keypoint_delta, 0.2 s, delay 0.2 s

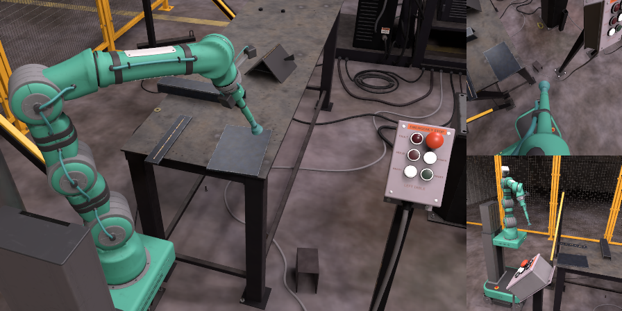R 46 752 1064, 34 89 30, 77 -8 -63, 40. Camera 1145, -2 62 79, 100 3 0

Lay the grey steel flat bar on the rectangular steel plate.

R477534595501503492510491509
